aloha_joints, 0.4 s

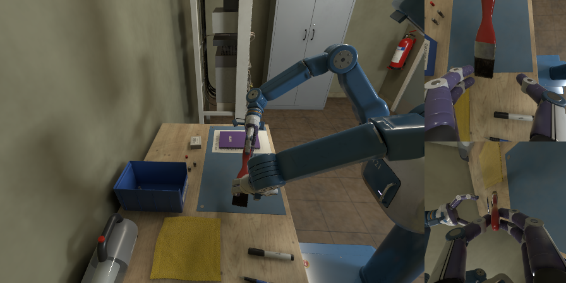R joints 149 11 93 56 -62 63, 603 -96 170, 17 82 -54, -10 -53 -84, 6, tips 0 -12 144, 12 12 146, -12 10 146. L joints 148 -4 83 -142 66 161, 598 77 147, 3 -53 -85, -100 5 -6, 74, tips 0 46 145, 12 -45 147, -12 -45 146. Torso joints 648. Camera 672 555 683, 8 -81 -58, -100 -7 -3
[2.579, -0.064, 1.444, -2.470, 1.158, 2.818, 0.59, 0.000, 0.046, 0.145, 0.012, -0.045, 0.147, -0.012, -0.045, 0.146, 2.594, 0.190, 1.624, 0.984, -1.088, 1.101, 0.05, 0.000, -0.012, 0.144, 0.012, 0.012, 0.146, -0.012, 0.010, 0.146, 0.648]

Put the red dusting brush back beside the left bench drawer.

[2.580, -0.065, 1.444, -2.469, 1.158, 2.818, 0.59, 0.000, 0.046, 0.145, 0.012, -0.045, 0.147, -0.012, -0.045, 0.146, 2.551, 0.088, 1.594, 1.053, -1.198, 1.010, 0.00, 0.000, 0.019, 0.126, 0.012, -0.015, 0.132, -0.012, -0.018, 0.129, 0.648]
